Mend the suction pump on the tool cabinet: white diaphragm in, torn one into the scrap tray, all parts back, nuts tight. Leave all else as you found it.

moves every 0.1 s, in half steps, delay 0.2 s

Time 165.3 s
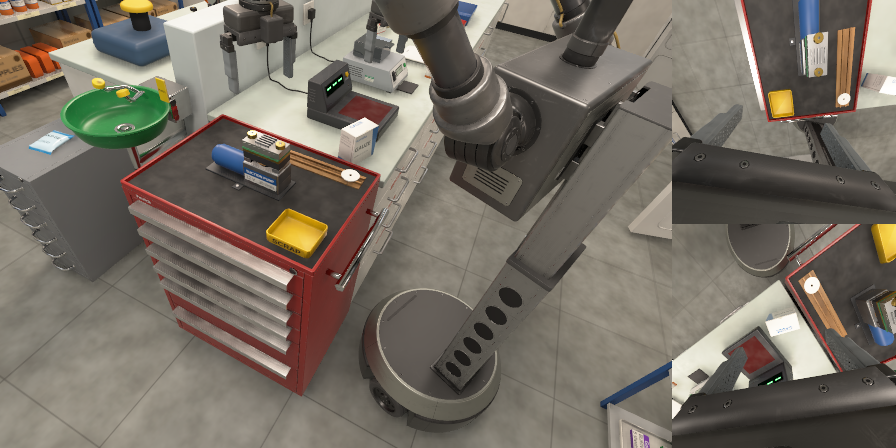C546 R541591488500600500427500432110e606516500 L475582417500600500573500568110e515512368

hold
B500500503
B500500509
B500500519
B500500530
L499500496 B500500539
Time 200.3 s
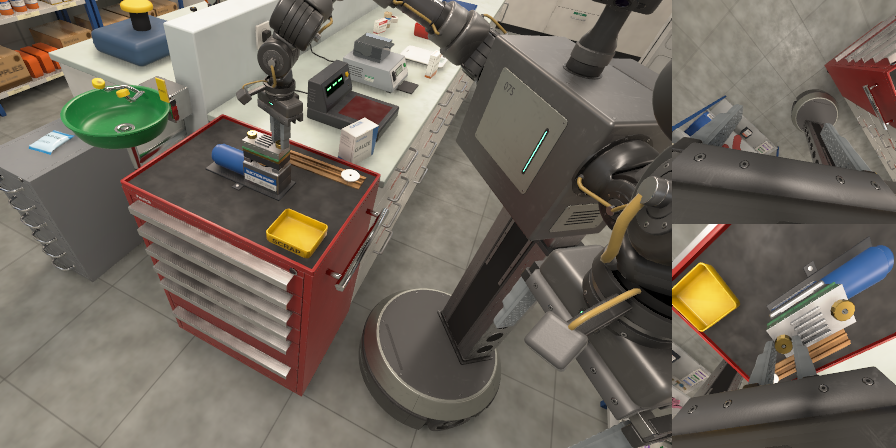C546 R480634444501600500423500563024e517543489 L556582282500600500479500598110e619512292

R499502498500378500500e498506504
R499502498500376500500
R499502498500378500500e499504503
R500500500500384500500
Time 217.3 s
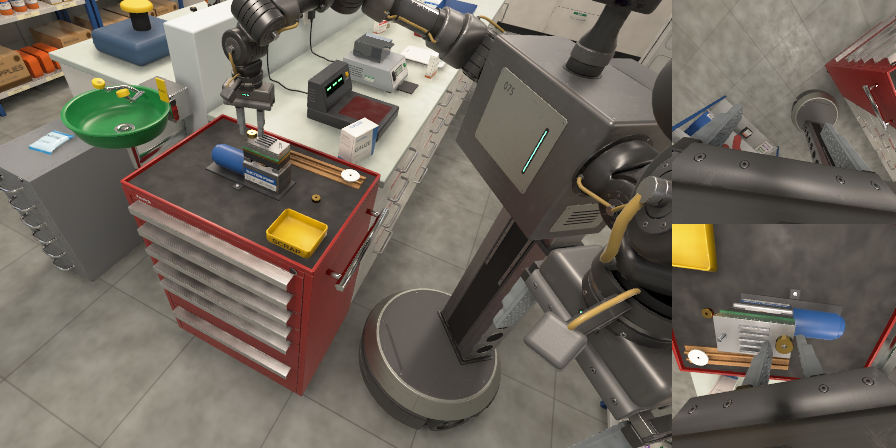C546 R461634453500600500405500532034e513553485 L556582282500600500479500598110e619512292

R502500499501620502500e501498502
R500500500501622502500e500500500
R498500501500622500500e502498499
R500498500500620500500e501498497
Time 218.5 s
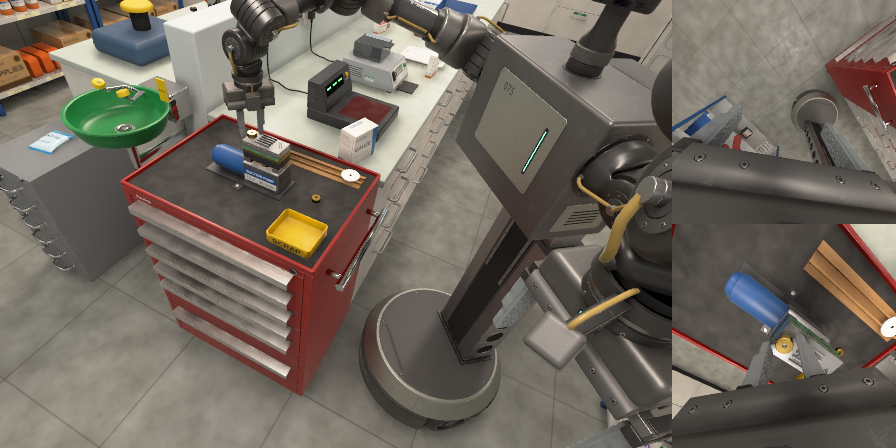C546 R461634453500600500598500521034e513553485 L556582282500600500479500598110e619512292

R501500502500624500500e500500500
R500500500500622500500e500500500
R500500500500622500500e500502500
R500500500500620500500e500502500
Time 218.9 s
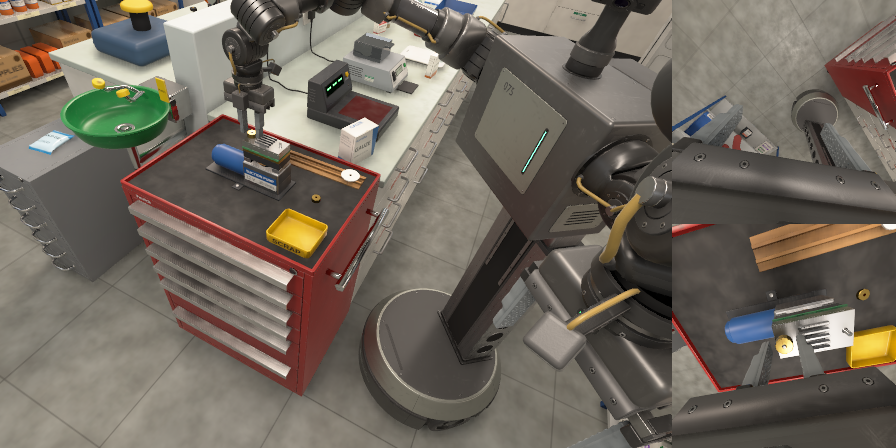C546 R461634453500600500578500438034e513553485 L556582282500600500479500598110e619512292

R500500500500624500500e500500500
R500500500500596500466
R501500502500548500500
R501500502500514500500
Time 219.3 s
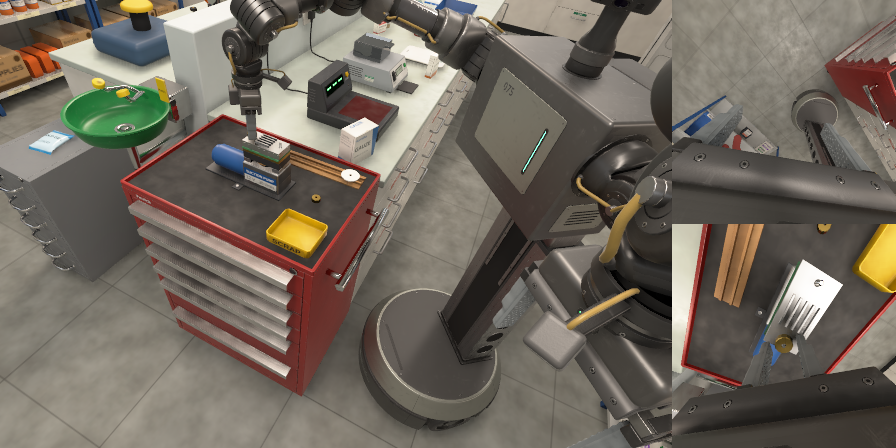C546 R461634453500600500513500401034e513553485 L556582282500600500479500598110e619512292

hold
hold
hold
R500498500500474500500
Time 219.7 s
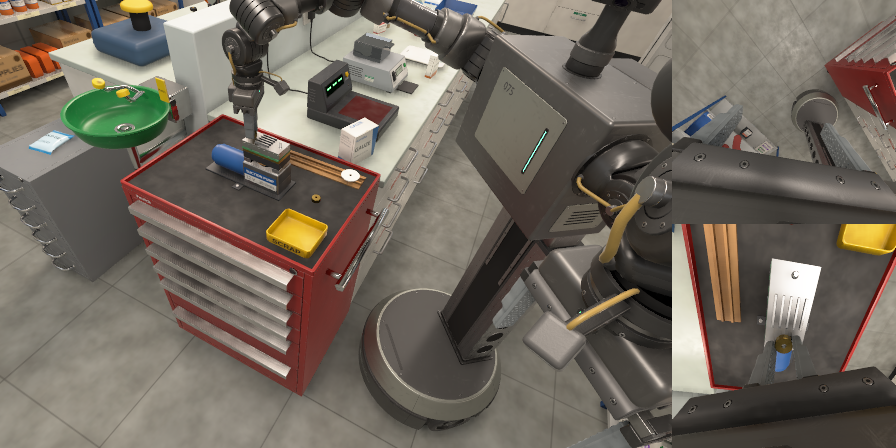C546 R461634453500600500492500400023e512554485 L556582282500600500479500598110e619512292

R500498500500428500500
R500498500500392500500e510474493
R500498500500378500500
R500500500500380500500e505486497
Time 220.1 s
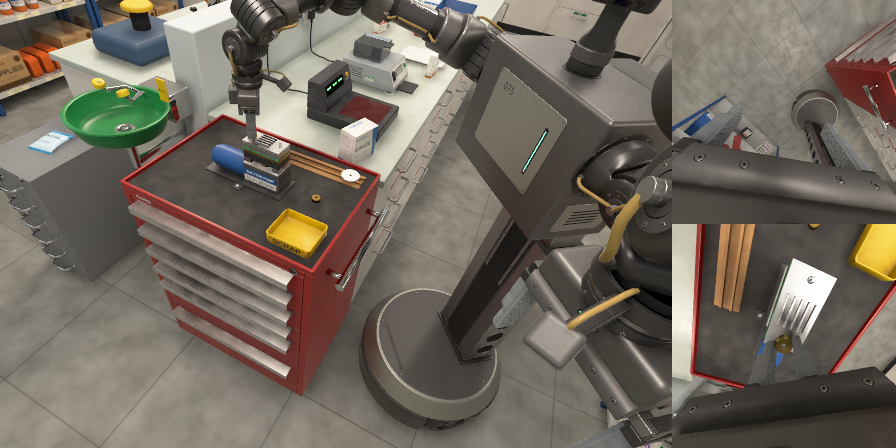C546 R461634453500600500535500406023e513551484 L556582282500600500479500598110e619512292

R500500500500380500500e500498500
R500500500500378500500e500500500
R500500500500378500500e500502500
R500500500500378500500e500500500
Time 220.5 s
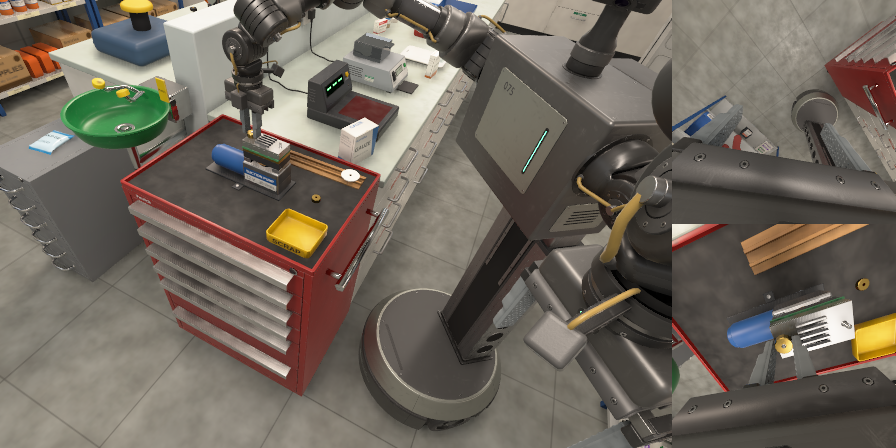C546 R461634453500600500590500456023e514549484 L556582282500600500479500598110e619512292

R500500500500380500500e500500500
R498500501500378500500e500500500
R498500501500378500500e499502498
R498500501500378500500e499502498
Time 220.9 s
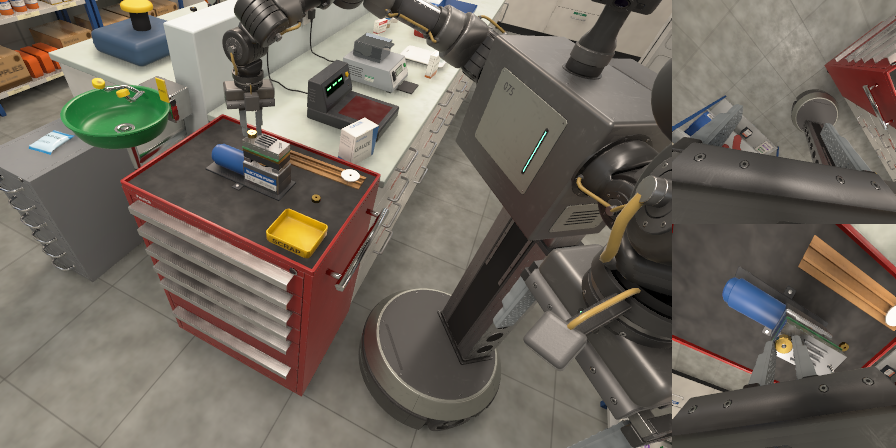C546 R461634453500600500591500541023e514549484 L556582282500600500479500598110e619512292

R498500501500378500500e500500500
R498500501500378500500e499500498
R498500501500380500500e500500500
R498500501500378500500e500500500
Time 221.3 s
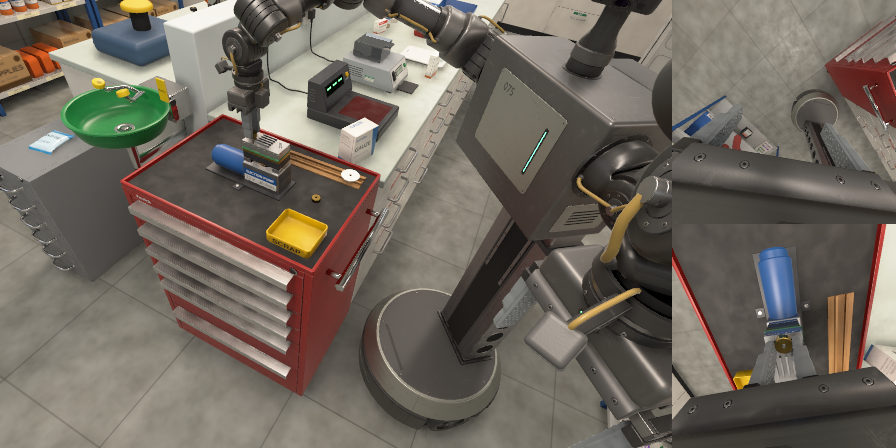C546 R461634453500600500527500596023e514549484 L556582282500600500479500598110e619512292

R498500501500376500500e500500500
R500500500500380500500e501498497
R500500500500378500500e500500500
R500500500500378500500e499504503
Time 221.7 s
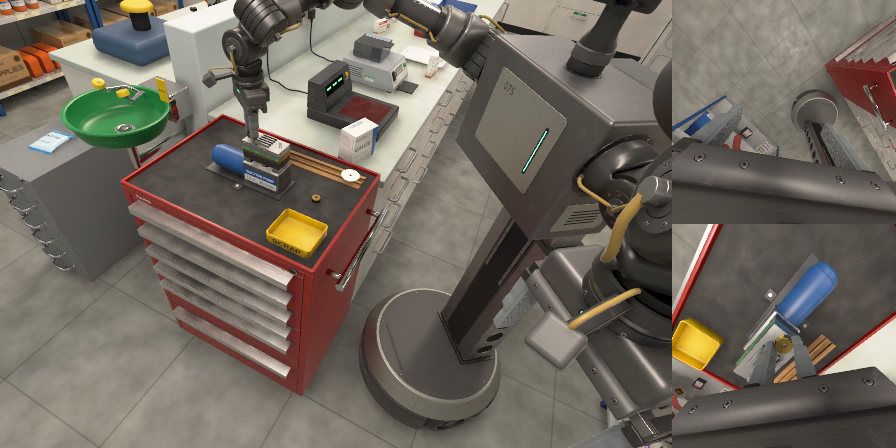C546 R461634453500600500435500576023e514549484 L556582282500600500479500598110e619512292

R500500500500376500500
R500500500500378500500e502498499
R500500500500378500500e500500500
R500500500500406500511
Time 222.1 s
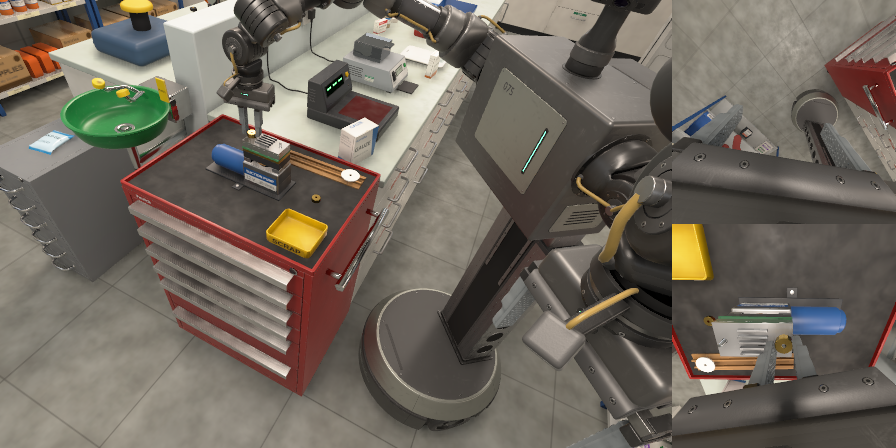C546 R461634453500600500400500510023e514549484 L556582282500600500479500598110e619512292

R500500500500450500500
R500500500500486500500
hold
R500500500500526500500
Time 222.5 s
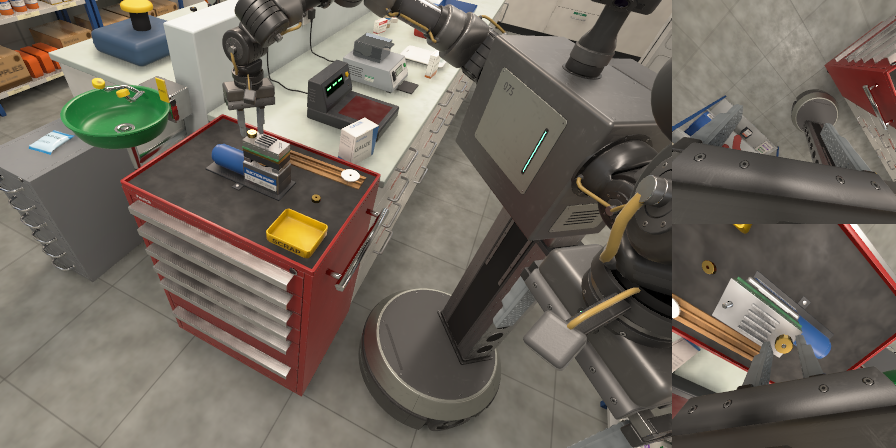C546 R461634453500600500410500457034e514548484 L556582282500600500479500598110e619512292

R500500500500572500500
R500500500500608500500
R500500500500622500500
R500500500500622500500e495518506
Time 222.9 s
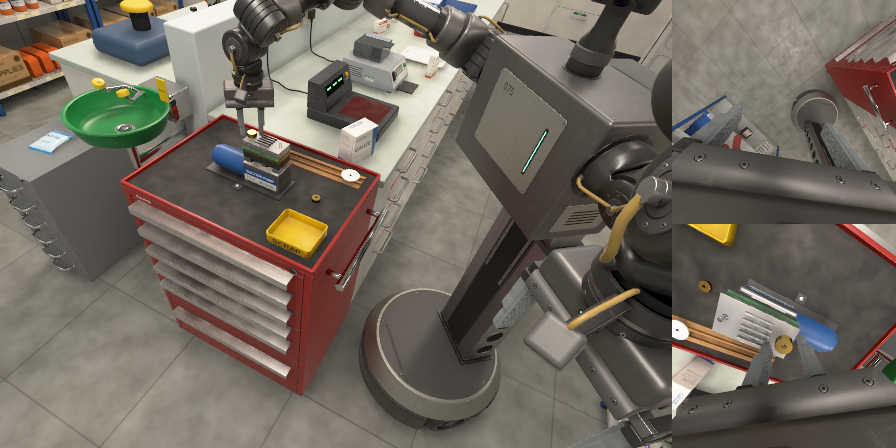C546 R461634453500600500401500488034e514550484 L556582282500600500479500598110e619512292

R501500502500622500500e499502503
R501500502500622500500e501496502
R500500500500620500500e500500500
R499500498500622500500e500502500
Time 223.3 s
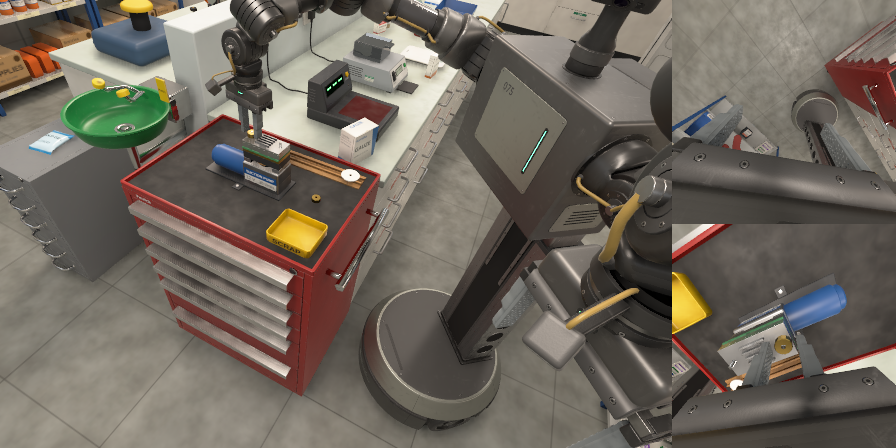C546 R461634453500600500435500576034e513552485 L556582282500600500479500598110e619512292

R500500500500622500500e500500500
R500500500500622500500e500500500
R500500500500622500500e500502500
R502500499500622500500e500500500
